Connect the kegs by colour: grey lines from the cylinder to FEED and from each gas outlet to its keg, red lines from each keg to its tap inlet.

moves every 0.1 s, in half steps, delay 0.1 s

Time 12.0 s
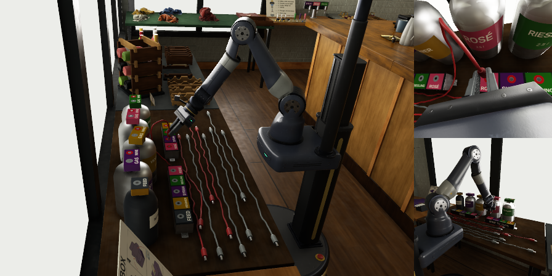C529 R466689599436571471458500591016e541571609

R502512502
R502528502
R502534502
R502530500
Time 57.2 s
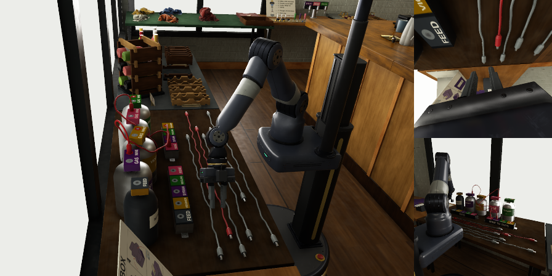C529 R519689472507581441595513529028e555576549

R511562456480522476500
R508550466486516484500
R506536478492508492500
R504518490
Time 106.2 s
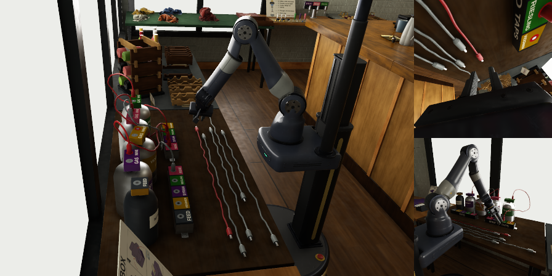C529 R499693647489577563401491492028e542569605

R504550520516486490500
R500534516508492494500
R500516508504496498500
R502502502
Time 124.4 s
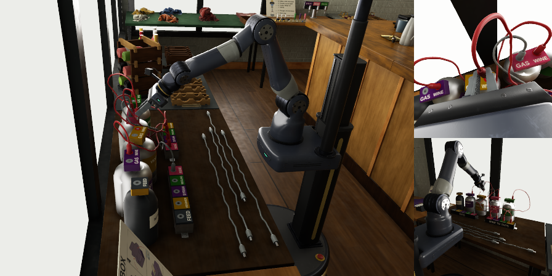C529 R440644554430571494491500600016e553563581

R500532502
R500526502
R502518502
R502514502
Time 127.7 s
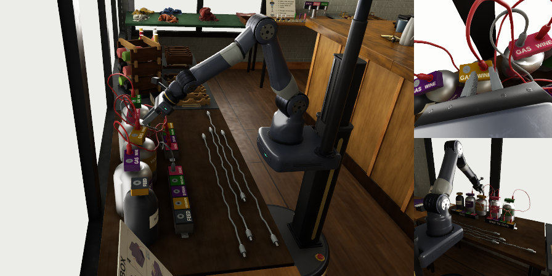C529 R449651554431572493492502600028e556561582

R630494494474514482500
R630500494474514480500
R630502492474514480500
R626508482470514478500
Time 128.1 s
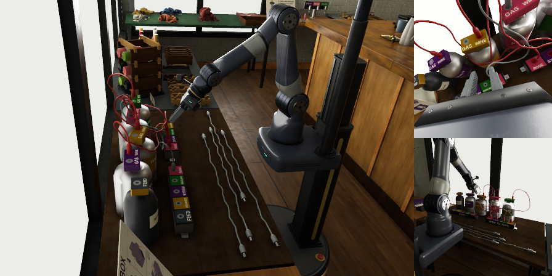C529 R476648553440579486503520598028e576552587

R618514468468516474500
R593528445466518468500
R565542423464520464500
R549548411465522460500
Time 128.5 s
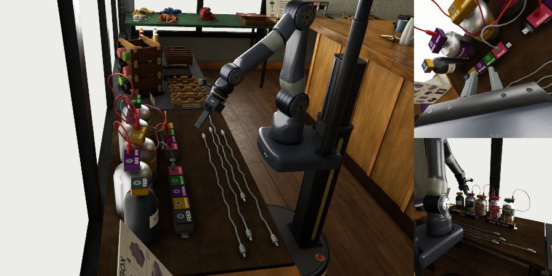C529 R501651545453584474520539590028e588549591

R547548409467522458500
R547548409469522458500
R545546409471524460500
R545548407473526458500
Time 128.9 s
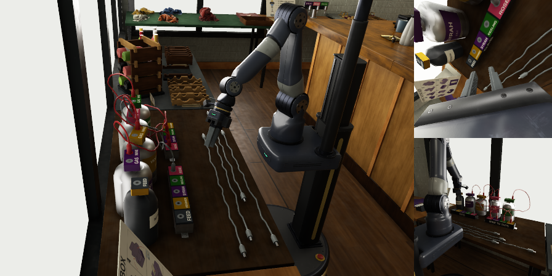C529 R511661525473587459547549573028e579552583

R547552405475524456500
R549558403477524456500
R549562401481524456500
R549562401483524458500
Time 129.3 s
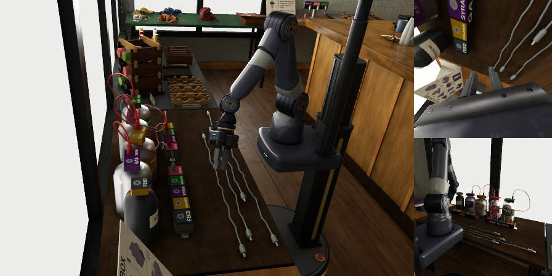C529 R522673505492584446574541553028e568558571

R549564401483524458500
R549564401485524460500
R547562405487524462500
R541564415488522466500
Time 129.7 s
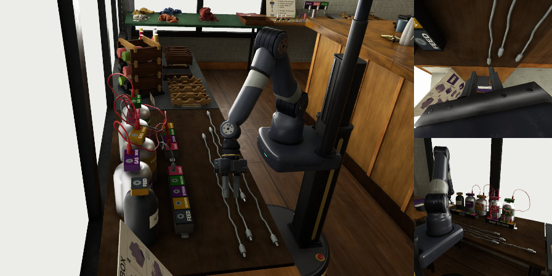C529 R532687483506577437592520534028e560570554

R531564430492520474500
R519554452494514482500
R510540470496508488500
R502520488
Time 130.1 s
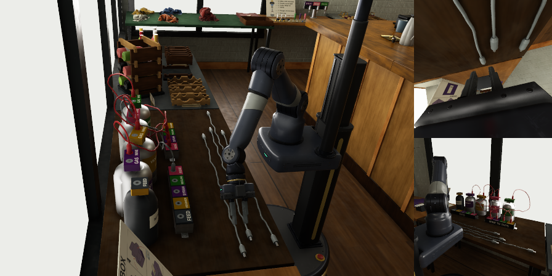C529 R539701467513571431598501519028e556585538

hold
hold
hold
R502512484500502500497
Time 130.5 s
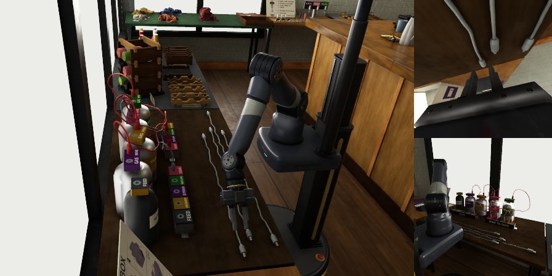C529 R540703466513571430598500518028e555586538

R504524466
R509536456
R509540456
R506534466
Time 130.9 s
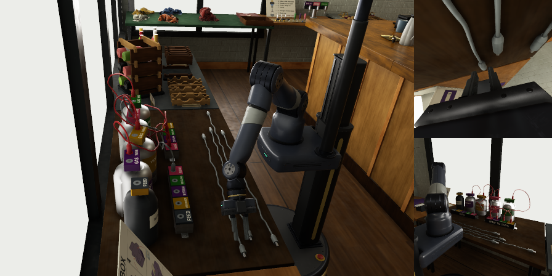C529 R541710458513571431598500518025e556591533

R504526480
R502518492
R502510496
R502504500
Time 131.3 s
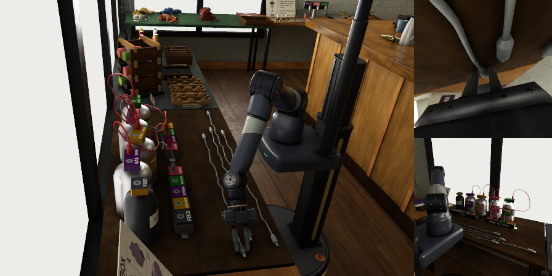C529 R541715454513571430598500518025e556598528

R502502500500500500475
hold
hold
R504502502
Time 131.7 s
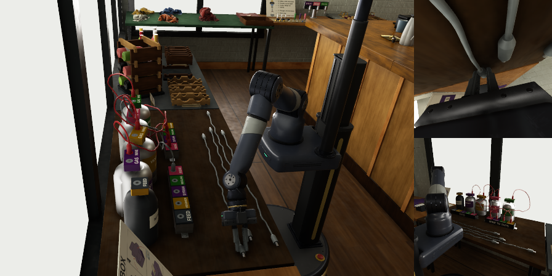C529 R541715453512571430598500517016e556598528

hold
hold
R502476506502496504500
R498452510504490508500
R486440526508482516500
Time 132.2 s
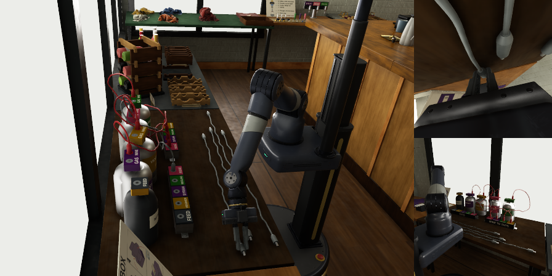C529 R541712454512572431598502520016e556597529

R475444544514476522500
R465450558520474526500
R457458567522474528500
R455462569522476530500
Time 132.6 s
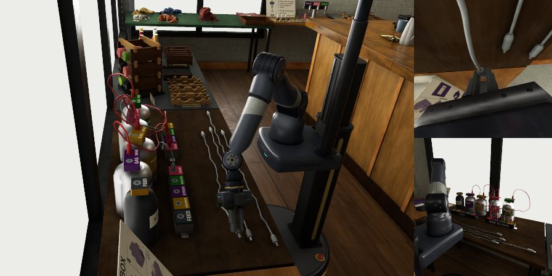C529 R535700464510581442591515537016e558585537

R455464569524478530500
R455464569526478532500
R453464569528478534500
R455464571528478536500
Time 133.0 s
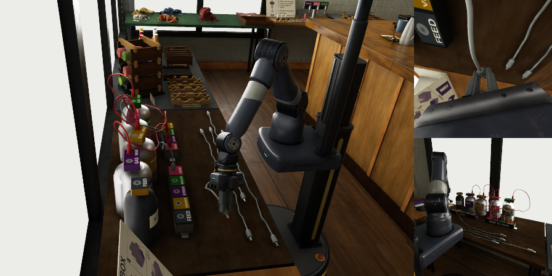C529 R525693478499591458578527556016e560575546

R453464571527478538500
R453470569528480536500
R453476571530480536500
R453488573532480534500
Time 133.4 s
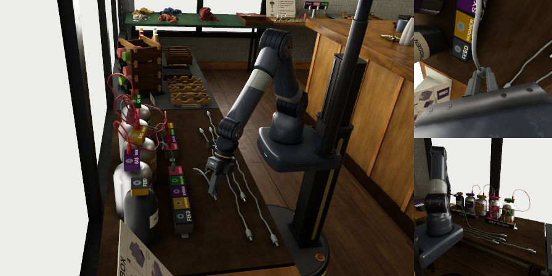C529 R514686494478595476560533573016e564568553

R449496575532480534500
R449500577532480532500
R451500577532480530500
R451502575532480528500
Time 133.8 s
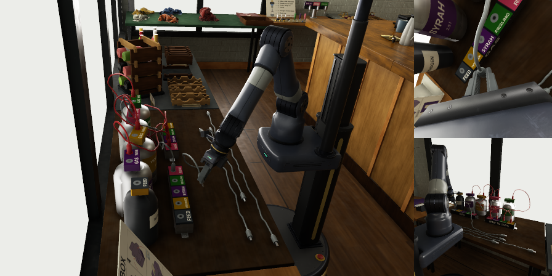C529 R503685510458590492540526588016e564566555

R451502575532480528500
R449502575530480526500
R449504571528480524500
R445508557522480520500
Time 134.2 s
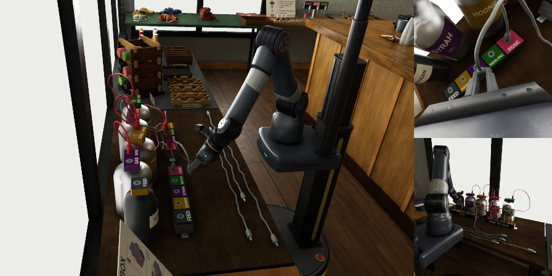C529 R492685526441580504522511597016e561567557

R443510541518482518500
R450512523514488514500
R462510511508492510500
R478506506
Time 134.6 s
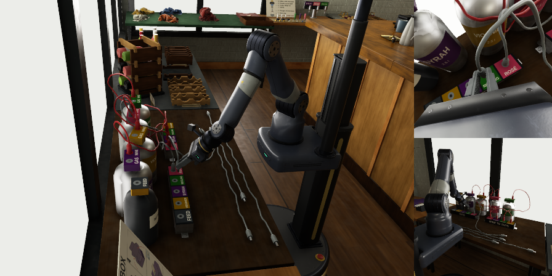C529 R480688533431572506510501600016e554571557

R494500502500498502500
hold
hold
hold
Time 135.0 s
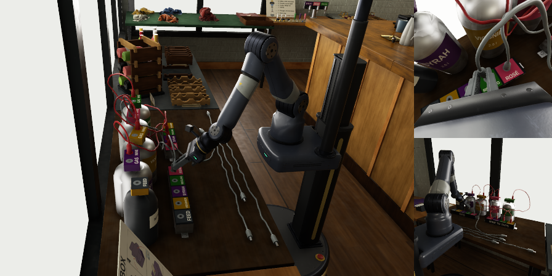C529 R479689534430571506508500600016e552573557

R500514502
R500530502
R498536500
R500532500
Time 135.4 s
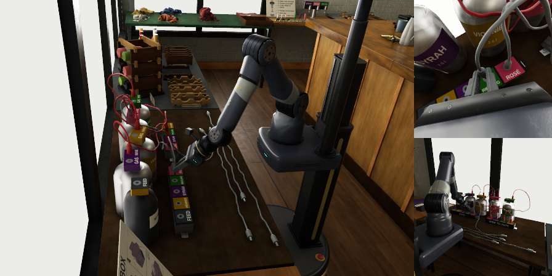C529 R478693534430571506508500600016e550575556

R502526502
R502518502
R500514502
R500514502
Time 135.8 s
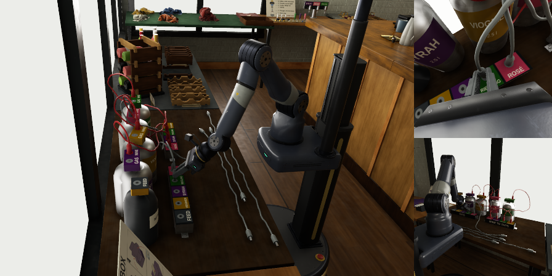C529 R478699533430571506508500600016e547579553

R500508504
R502502502
hold
R502502502
R502504502
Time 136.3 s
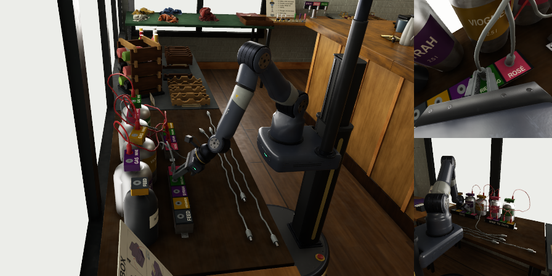C529 R478700534429571506508500600016e546581552

R502514502
R502524502
R502532502
R502534502
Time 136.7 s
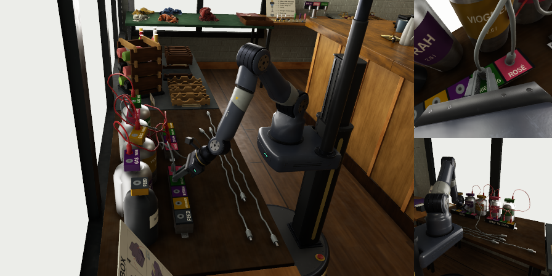C529 R478702534428570506509500600016e545582551

R500540502
R500542502
hold
hold
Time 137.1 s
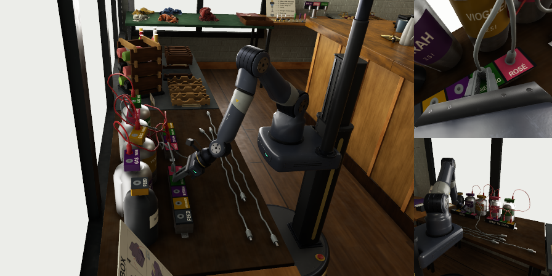C529 R478703534427568506509500600016e545584550

R500520502
R500506502
R502500502
R502494502
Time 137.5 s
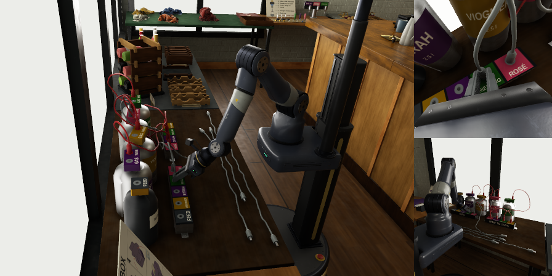C529 R478703534428570506509500600016e545583550

hold
R502494502
hold
hold
R502498502
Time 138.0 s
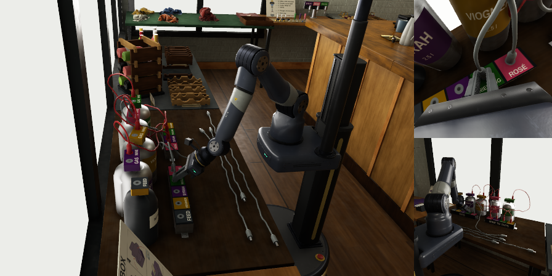C529 R478703534430571506508500600016e545583551

hold
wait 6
R502498502500500500512
hold
hold
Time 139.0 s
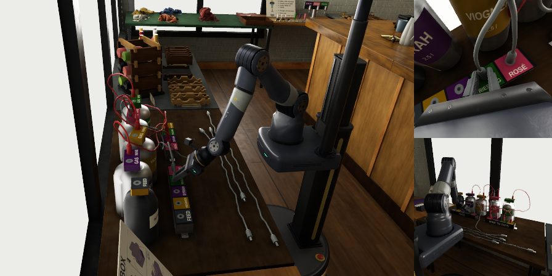C529 R478703534430571506508500600026e545583551

hold
R504494502
R520476502
R540456505504496500500
R556438521516486500500
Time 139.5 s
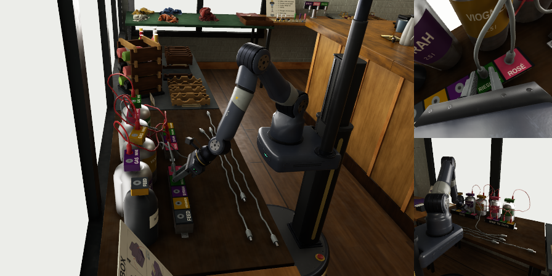C529 R480701534430571506508500600028e547581552

R561430539526476500500
R555434551534470500500
R547438559538466501500
R543442563540464501500
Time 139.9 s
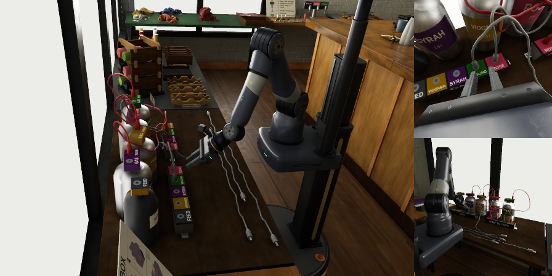C529 R492687540428569507492482598028e559568559

R543444565540464501500
R541448565540466501500
R537454569542466501500
R525474574546470499500
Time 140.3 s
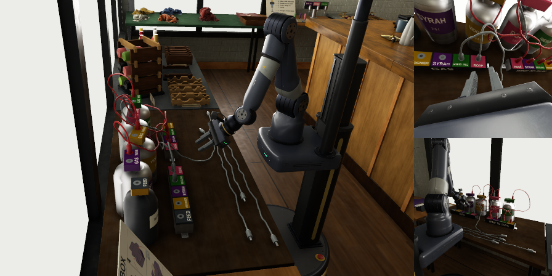C529 R501674554426567507467455583028e570557572

R515492580548474495500
R509504582548478491500
R509506584548478491500
R509508584548478489500
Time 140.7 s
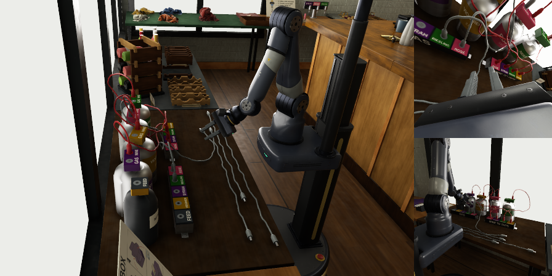C529 R506671573427566517448430549028e574553581

R509508586548480485500
R509506586548482483500
R509508590548482483500
R509516590546482479500
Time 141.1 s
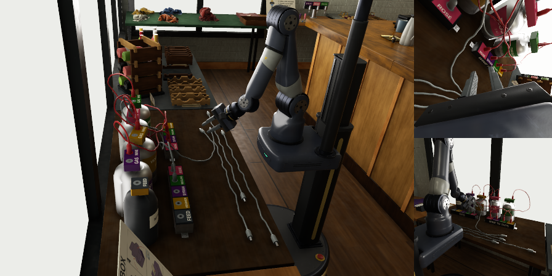C529 R507673592431566530435426513028e571554585

R509524590544484475500
R509532590540486471500
R509542592540488467500
R509546594538486465500
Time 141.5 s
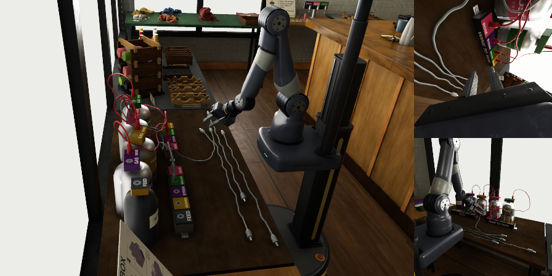C529 R509678609439567541423439485028e564556589

R511548596537486462500
R511550600535486460500
R509552600531486460500
R503554586524486464500
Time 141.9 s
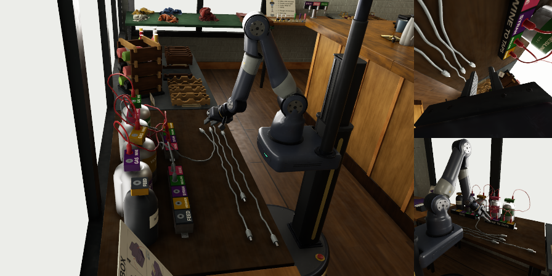C529 R511689631453570555412470463028e549564599

R499556570520486468500
R495548548512490478500
R494536526506494488500
R496518510
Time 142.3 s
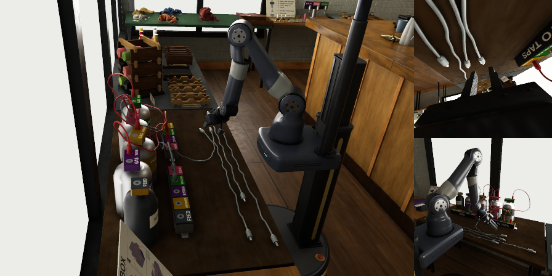C529 R511701647464571561412497452028e537574610

R498504502502500498500
hold
hold
hold
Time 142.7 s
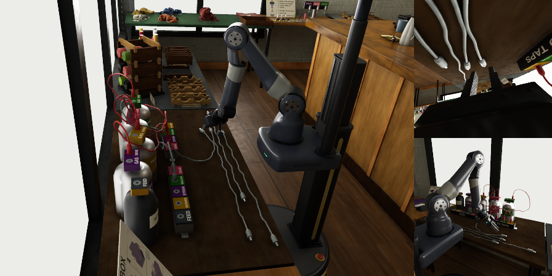C529 R511703648466571562413501451028e535577611

hold
R502500498
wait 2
R500502502500500500497
R494512514498498500500
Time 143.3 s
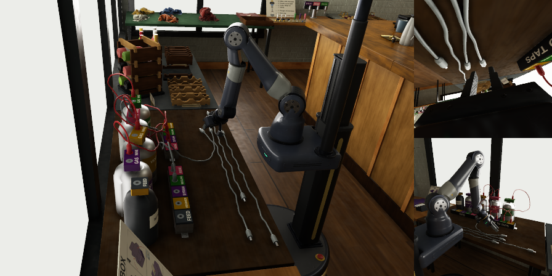C529 R511703648466571562413501451028e535577611

R486524528
R479534538
R477542540500500502500
R482536532
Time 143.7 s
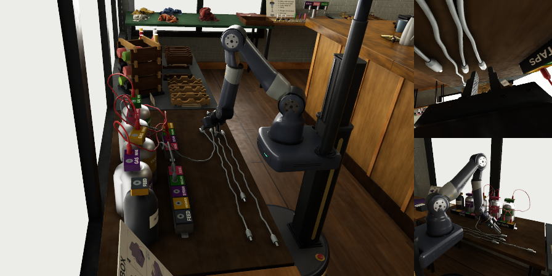C529 R508708653465571561413500450025e532582616

R488526520
R496518510
R500512504
hold
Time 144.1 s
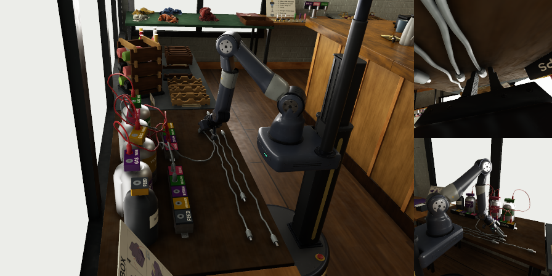C529 R505715658465571561413500450025e528588621

R500504500500500500475
hold
hold
hold
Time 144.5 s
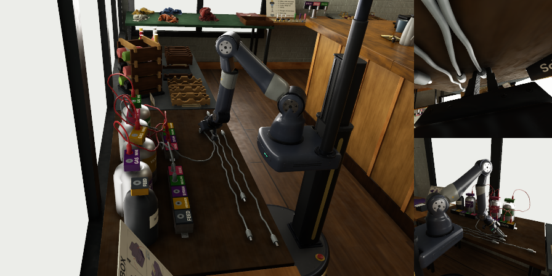C529 R505715658465570562413500450017e528589621

hold
hold
R500474496498504502500
R500444492498510506500
R494420484498524512500
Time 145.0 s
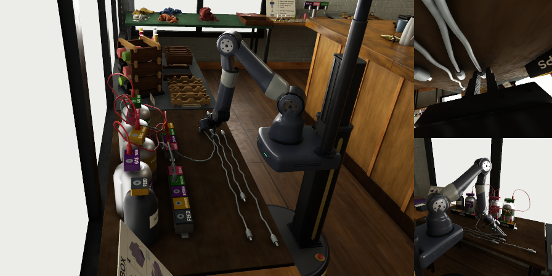C529 R505711658465570562412498452016e529587621

R484412478496536520500
R474414472492544526500
R470422474486546528500
R470428474482544530500
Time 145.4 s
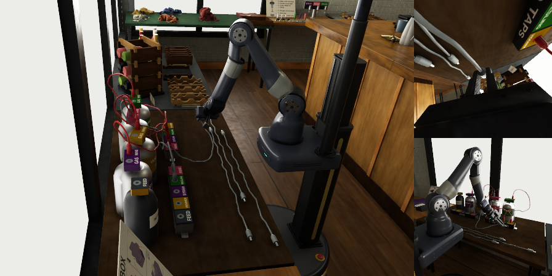C529 R501693653472569567404482478016e539573610

R472434476478542530500
R472438478474542530500
R474440480472540530500
R476442478470538530500
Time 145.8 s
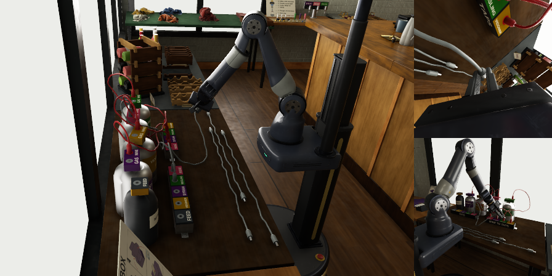C529 R494679647477575562409460514016e550563604

R476442478468538530500
R476444480466536530500
R474442480464534530500
R476444480464532530500
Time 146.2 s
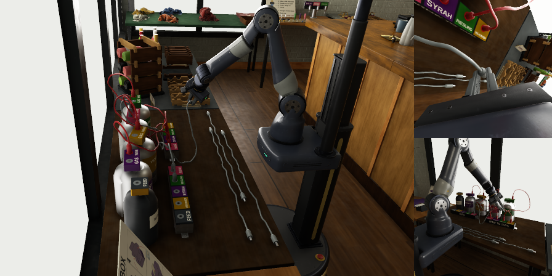C529 R488666642474583549429449549016e561557603

R474444478462530529500
R470446478460530529500
R458448475460528529500
R430454469458524529500
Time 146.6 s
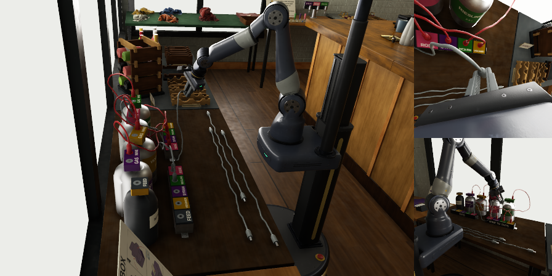C529 R482654637464588531455455577016e570554604

R400462465456520529500
R381468460454516529500
R375470458454514529500
R373472460456512527500
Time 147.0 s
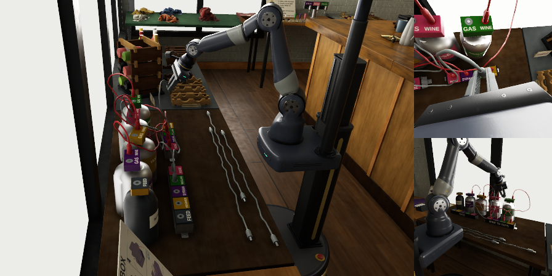C529 R459645630448585508475476594016e565556606

R372476462458510527500
R384488470470504524500
R398498477482500518500
R422502483490498512500
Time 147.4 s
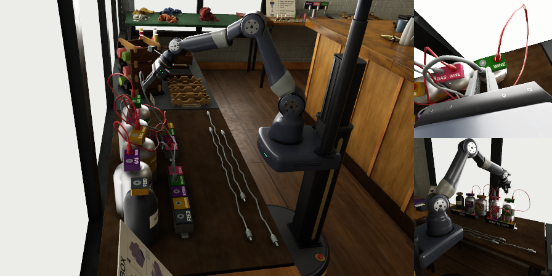C529 R433641622434575490483498598016e550564609

R448502487496498508500
R476502494
R494502498500500502500
hold
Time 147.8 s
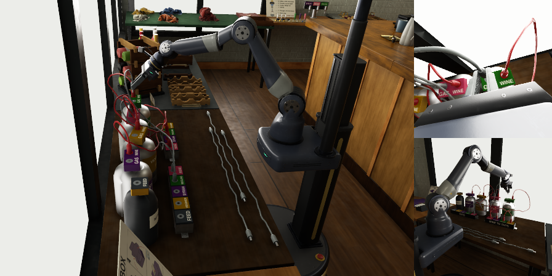C529 R423642620431571487482500598016e542570610

hold
hold
hold
R504498500
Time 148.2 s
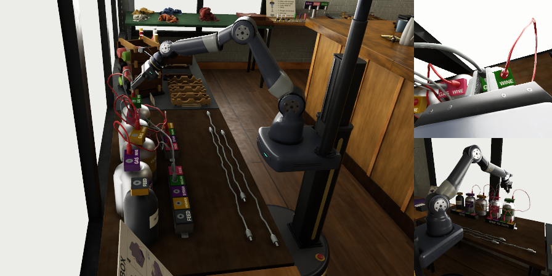C529 R423642620431571487482500598016e541571610

hold
R504498502
hold
R502498500
